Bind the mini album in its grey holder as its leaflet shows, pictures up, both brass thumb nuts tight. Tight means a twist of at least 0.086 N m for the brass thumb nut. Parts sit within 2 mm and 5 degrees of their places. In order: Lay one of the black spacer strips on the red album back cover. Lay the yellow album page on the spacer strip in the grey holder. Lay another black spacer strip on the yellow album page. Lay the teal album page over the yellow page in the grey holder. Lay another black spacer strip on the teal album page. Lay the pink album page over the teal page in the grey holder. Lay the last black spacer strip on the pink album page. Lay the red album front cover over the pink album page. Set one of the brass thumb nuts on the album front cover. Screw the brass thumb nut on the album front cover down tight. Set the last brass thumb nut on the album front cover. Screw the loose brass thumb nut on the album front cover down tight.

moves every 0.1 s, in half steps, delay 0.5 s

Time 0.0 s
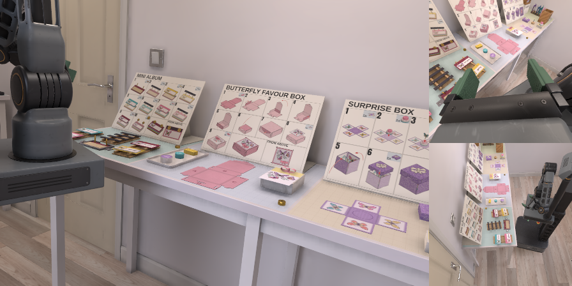C514 R393522516596527511519470407094e391451469

hold
R500502500501502501500
R500508500504506504500
R500516500508514511500
R497528500514522517500
R494540500521534524500
R490552501528546529500
R487560504535558530500
R479568510541570533500
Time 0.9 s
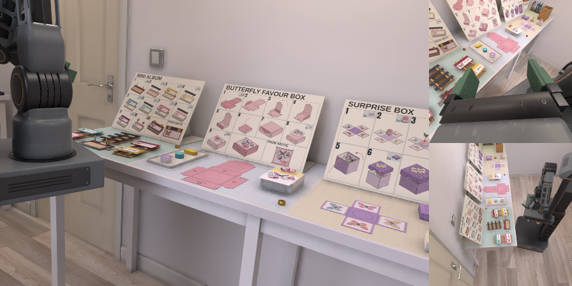C514 R393522516595528510518472406094e391451469

R472572517546584533500
R464574526551596529500
R460574542552608525500
R457570559551620520500
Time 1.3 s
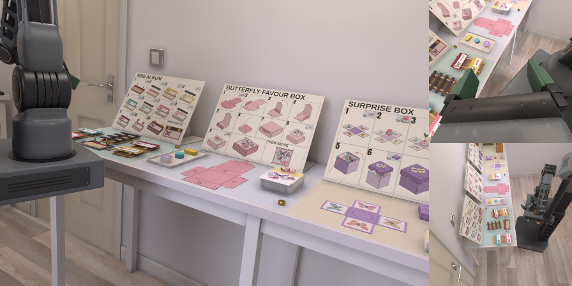C514 R391532516588546489493490401094e388452474

R461566577548630518500
R472560594544636513500
R486554609537640509500
R503546620530640507500
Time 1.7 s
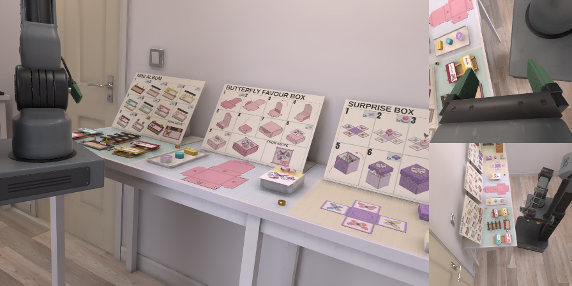C514 R384547521558572461434514427094e385454484

R521538628524636507500
R539530624518630507500
R554526615514622509500
R564522603510612510500
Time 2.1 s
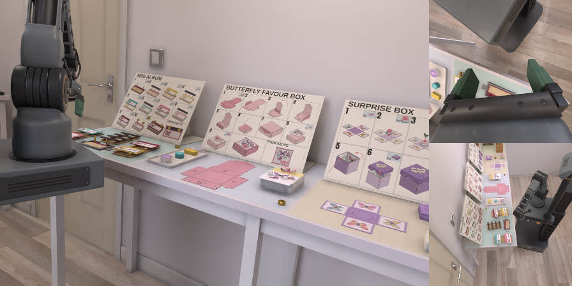C514 R377561538506590457403515519094e387458497

R568516587507598510500
R566512570504580510500
R554508553504562507500
R541506536503544506500
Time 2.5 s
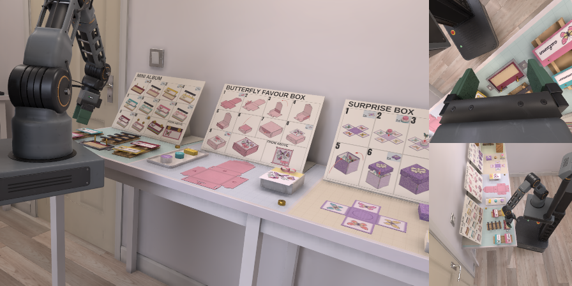C514 R380568561473594480452505588094e395464509

R524504519503524503500
R510500507501510501500
hold
hold
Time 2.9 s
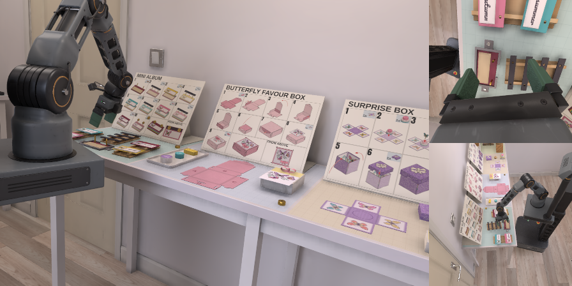C514 R395572582462592511529500596094e403469515

hold
R500506500500498500460
R500510500500498500460
R499514499500500500460
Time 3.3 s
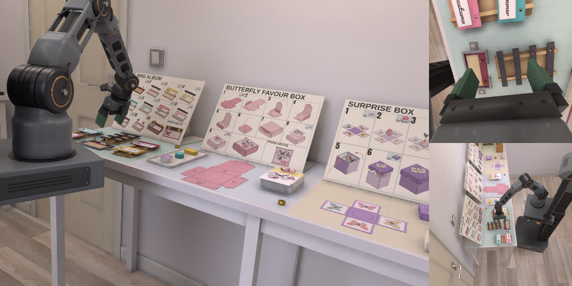C514 R400573586462591518544500590094e406470516

R499516499
R499518499499500499460
R500518500500500497460
R499518499501500499460
R499520499500500500468
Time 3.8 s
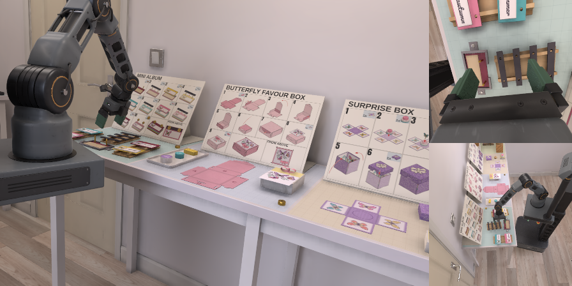C514 R400574586462591518544500590094e406471517

R499520499
R500518500
R500514500
R500512500
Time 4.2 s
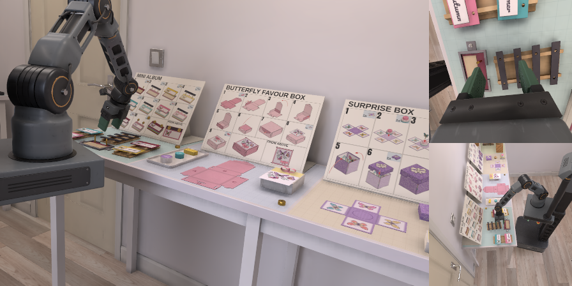C514 R400577586463591518544500590060e406472518

R499512499
R499510499
R500512500
R500512500
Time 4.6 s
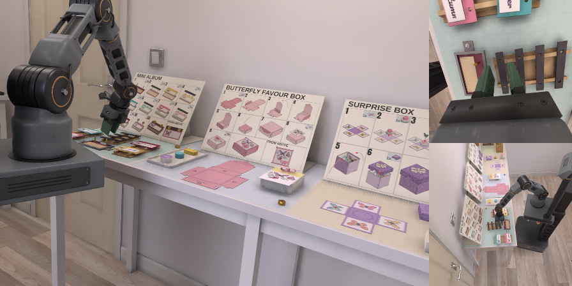C514 R399581586463591518544500590028e406474520

R500510500
R500508500
hold
hold
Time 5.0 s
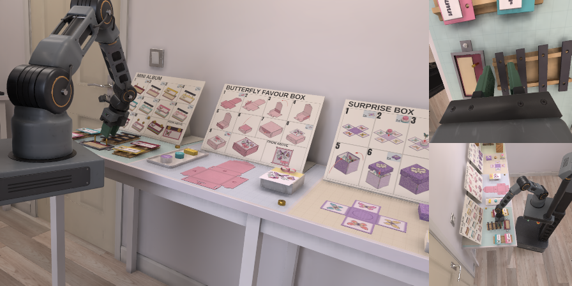C514 R399584586463591518544500590028e407476521

hold
R500498500500500500472
hold
R500500500
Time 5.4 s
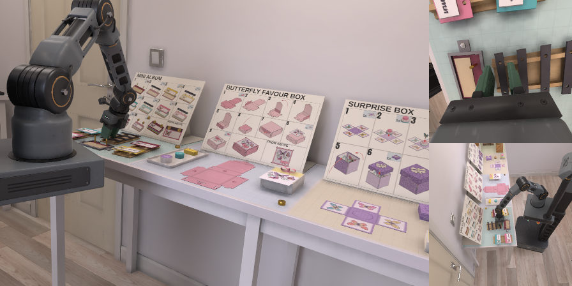C514 R399586586463591518544500590028e407477523

hold
hold
hold
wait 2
R500498500
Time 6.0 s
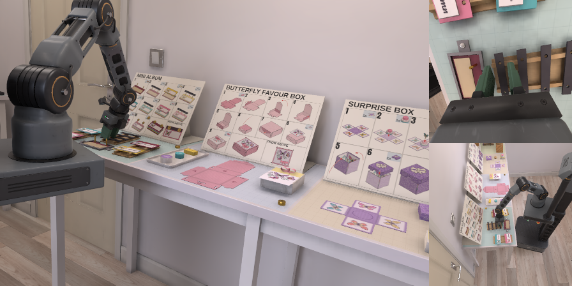C514 R399586586463591518544500590028e407477523

R500484500
R500470497
R493462487500504500500
R486464474500508500500
R478476460500512500500
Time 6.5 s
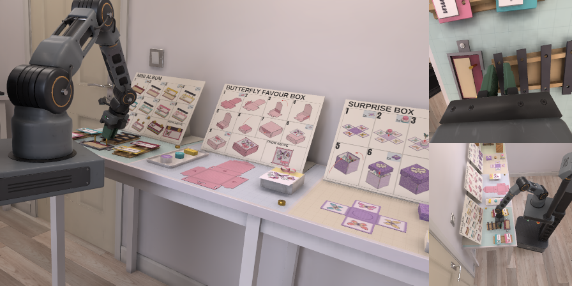C514 R399586586463591518544500590015e407477523

R474490453500512500500
R475504460500508500500
R482510473500504500500
R492512486
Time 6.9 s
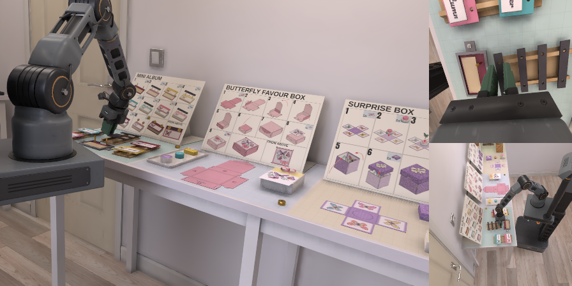C514 R398580584464591519546500589015e406473519

R497508494
R499506499
R500504500
hold
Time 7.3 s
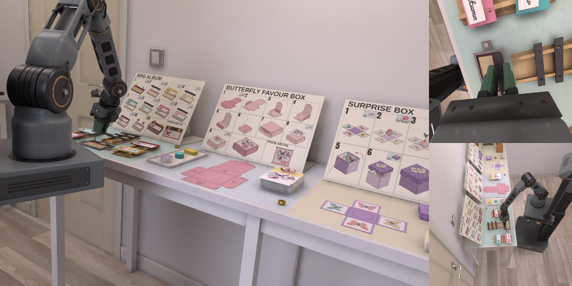C514 R393579575465591522552499585015e403467513

hold
hold
R499500501
R496502504
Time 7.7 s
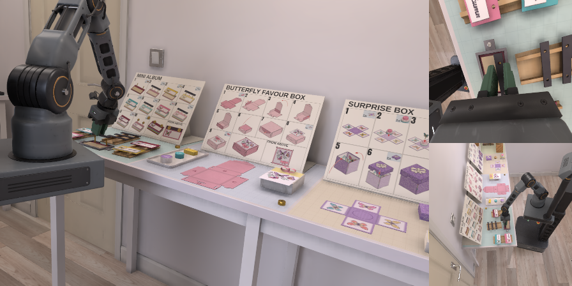C514 R393580574465591522552500585015e402467513

R496504504
R499504501
R500508500
R501512499
R500518500
R500526500
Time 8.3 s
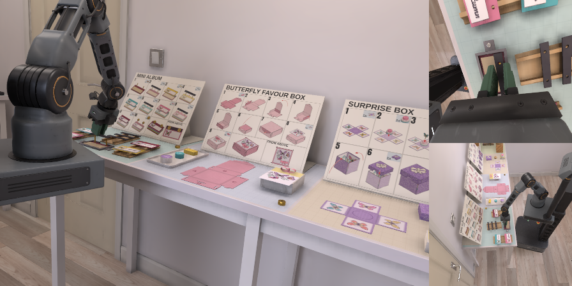C514 R392581575465591522552500585015e402468513

R500534500
R500540500
R500538500
R500538500
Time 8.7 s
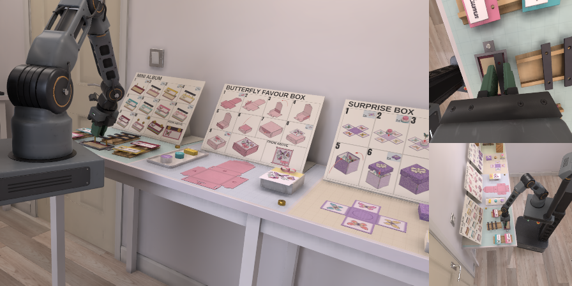C514 R392582575465591522552500585015e402469514

hold
hold
hold
R500516500
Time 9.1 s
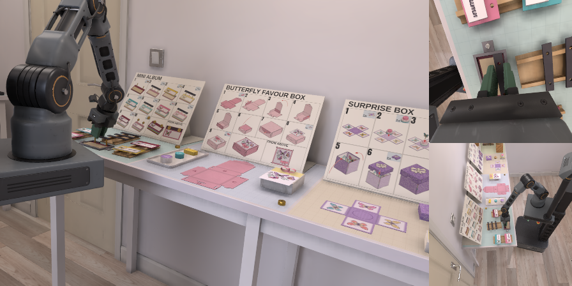C514 R392583575465591523552499585015e403469516

R500502500
R500492500
R501482499
R503482497
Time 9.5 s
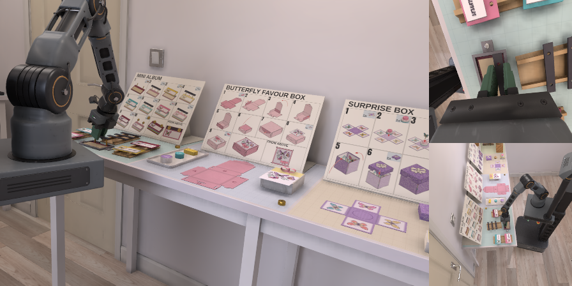C514 R392584575465591523552499585015e403470516

R506488497
R506494500500498500500
R503498500
hold
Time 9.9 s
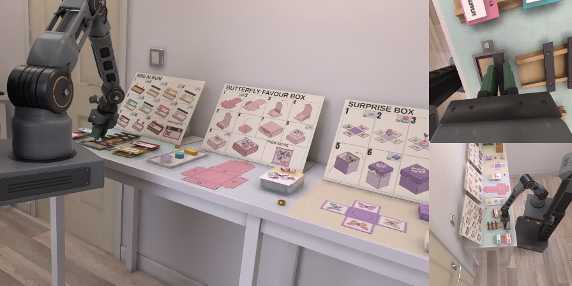C514 R392584575465591522552500585015e403470516

hold
hold
R501508499
R501516499
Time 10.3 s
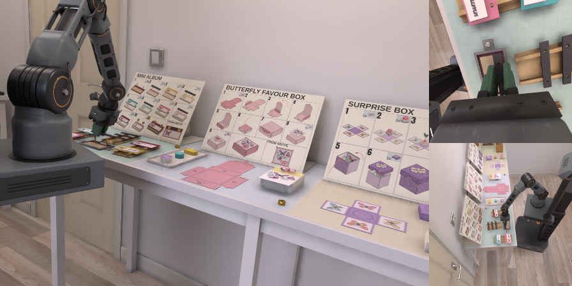C514 R393581575465591522552499586015e403468514

R500520500
R500518500
R500518500
R500520500
R500516500
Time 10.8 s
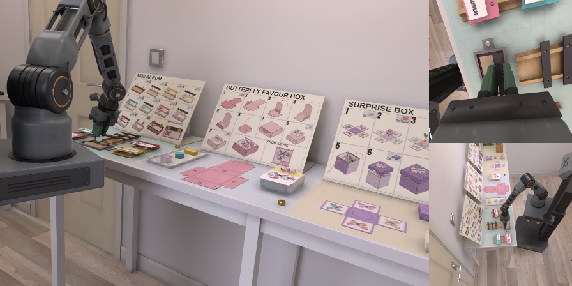C514 R393582574465591521551499586015e403468514

R500510500
hold
hold
hold
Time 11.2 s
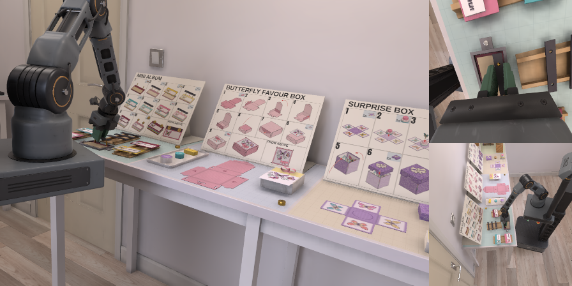C514 R393586574465591521551500586015e403470517

R500500500500500500510
R500500500500500500507
hold
hold
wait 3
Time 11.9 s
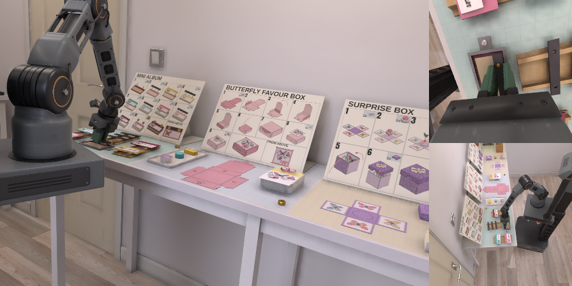C514 R393588574465591521551499586015e404472518

hold
R500486500500500500540
R500474500500500500540
R500464500500500500540
R504462496499500499540
R521464485499498499540
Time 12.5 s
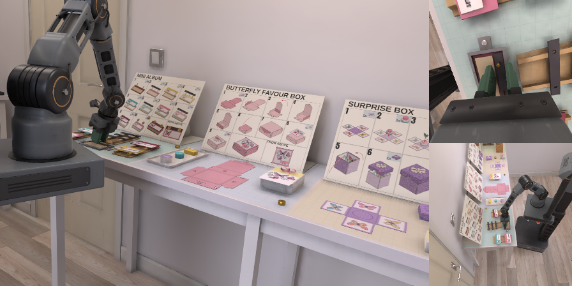C514 R393588574465591521551499586022e404472518

R540470469499494499538
R560482458499492499500
R570494451499490499500
R574502447499490499500
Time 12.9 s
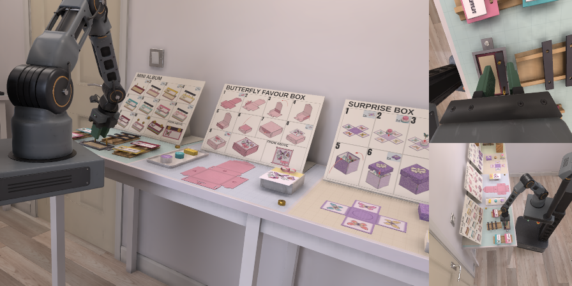C514 R393582575465591521551499586031e403469515

R574502444499490499500
R571502447499490499500
R566502453497490497500
R553508462
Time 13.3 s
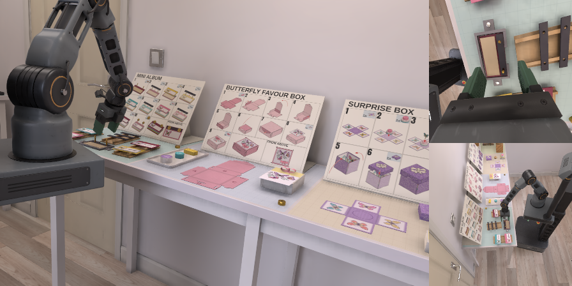C514 R403577568466592519548499588067e406465509

R536510474
R519512488
R507508496
R500506500
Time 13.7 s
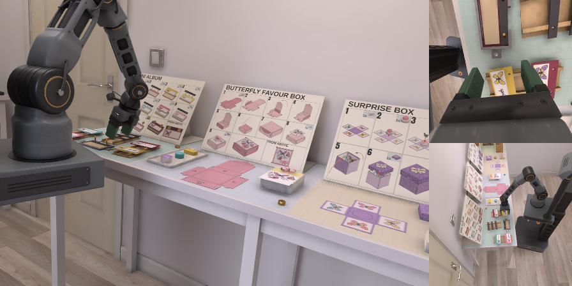C514 R418577557465592516541499591073e413463504

hold
R500502500
hold
hold
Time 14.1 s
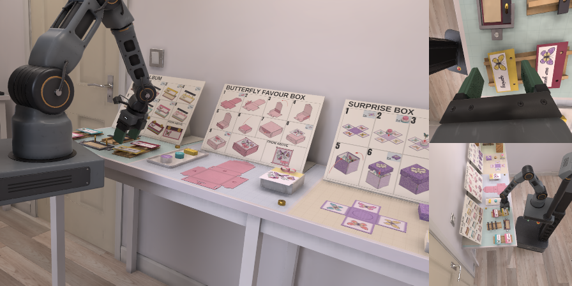C514 R425579552465593515540500592073e417464503

hold
R503516503
R504532504500498500500
R504532504
R501522501
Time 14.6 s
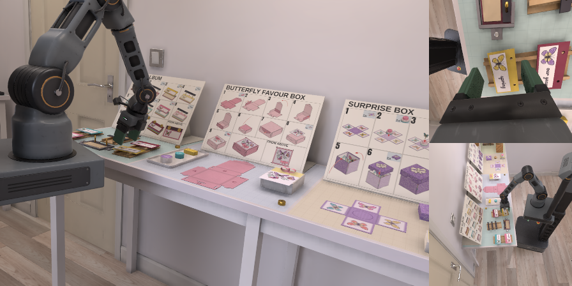C514 R425580552466593515540500592073e417464503

R500512500
R500508500
hold
hold
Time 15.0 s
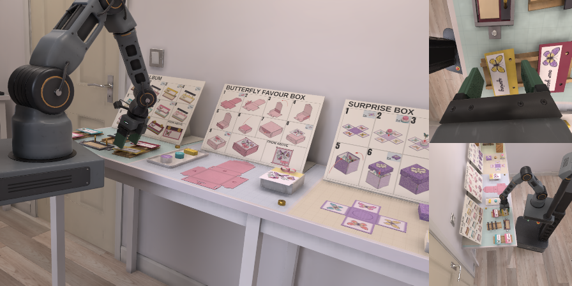C514 R425584553465593514539500592073e419466505

hold
R500500500500500500460
R500500500500500500460
R500500500500500500460
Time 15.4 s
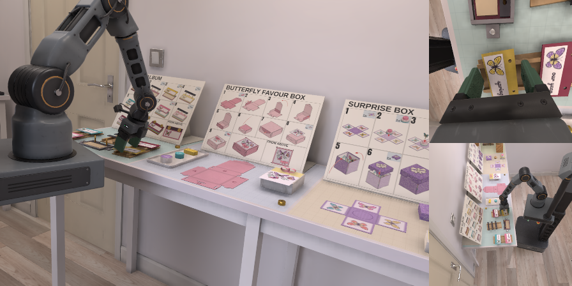C514 R425587553466593514539500592073e420468508

hold
R500500500501500501460
R500500500501500501460
R500500500500500500490
R500500500500500500490
R500492500500500500490
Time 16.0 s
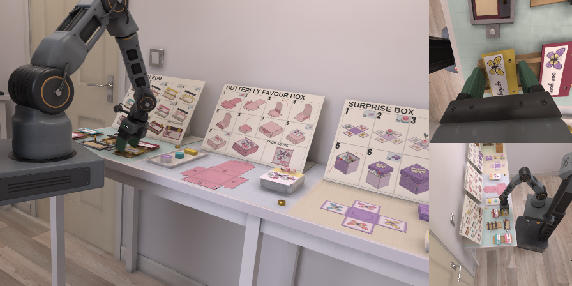C514 R425587553466593515539500592061e420468508

R501476499
R490464504500502500500
R472460514500504500500
R447468526500506500500
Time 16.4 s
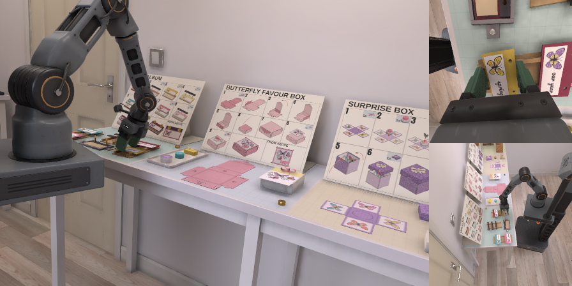C514 R425587553465593515539500592057e420468508

R429482536500510500500
R419494543500510500500
R415500544500510500500
R416502543500512500500
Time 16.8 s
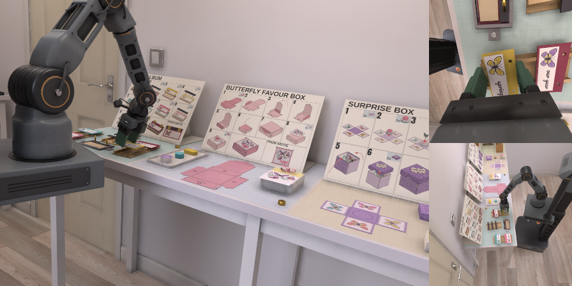C514 R425582553465593515540500592057e418466505

R420502541500512500500
R433504535500508500500
R450510526501504501500
R470512515
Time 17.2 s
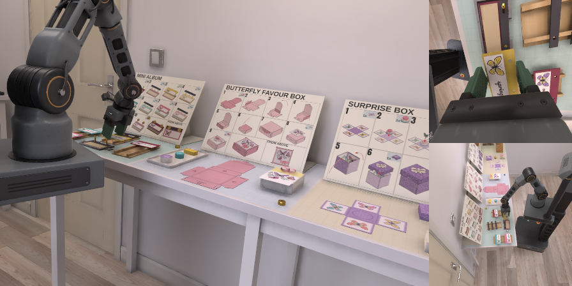C514 R409578561467593517546500589057e410463505

R489510506
R499506501
hold
hold
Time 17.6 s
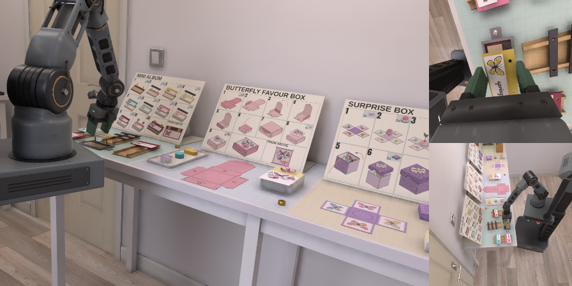C514 R395579568469593519551500586057e402464509

hold
R501502499
R501504499
R501508499
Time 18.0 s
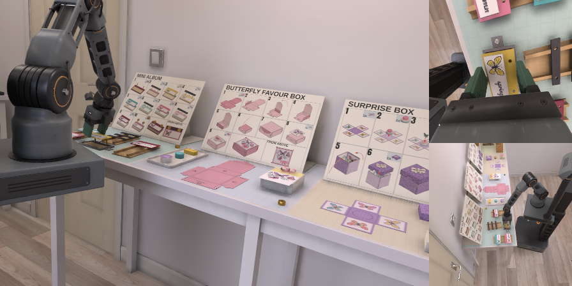C514 R391581570468593520552500585057e401466511

R500512500
R500518500
R500520500
R500520500
R500518500
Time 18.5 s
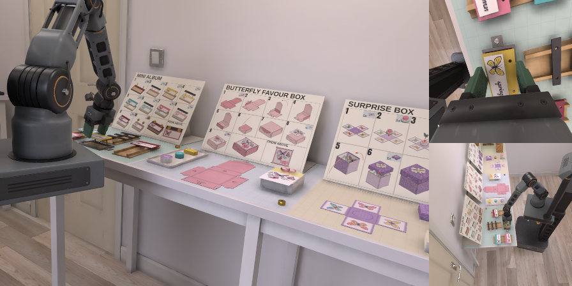C514 R391581570468593520552500585057e401466512

R500512500
R500506500
hold
hold
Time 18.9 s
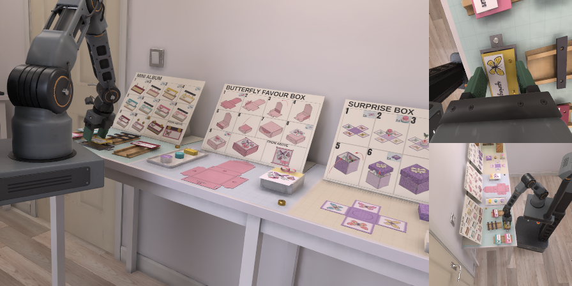C514 R391585570468593519552500585057e401468514

hold
R500500500500500500510
R500500500500500500508
hold
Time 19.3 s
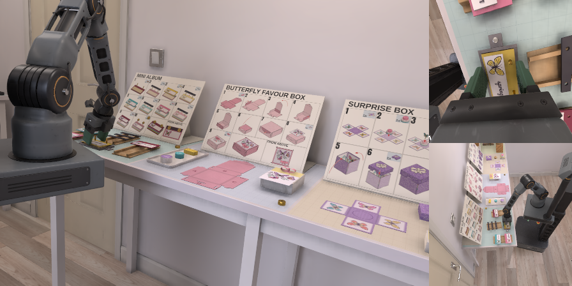C514 R391587570468593520552500585057e402470516

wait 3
R501494501
R503482500
R501470499
R499464499
R500472500
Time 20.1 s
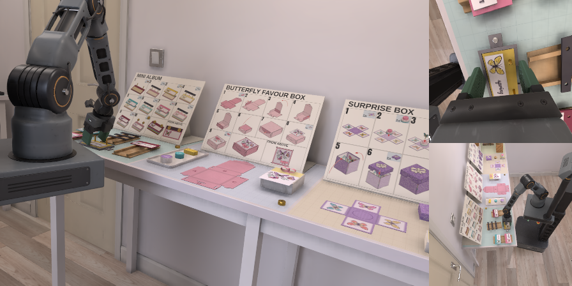C514 R391587570468593520552500585065e401470516

R500486500
hold
hold
R510488519500498500464
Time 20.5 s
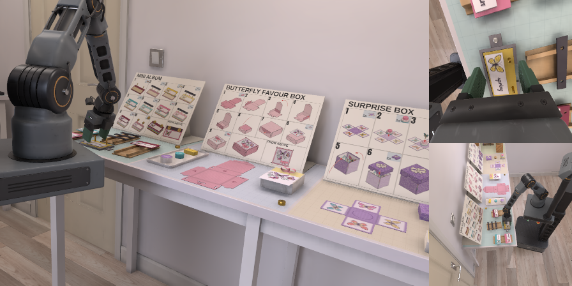C514 R391584570468593520552500585065e401468513

R521478538501496501500
R532482558503494503500
R539494571503492506500
R541500577503492506500
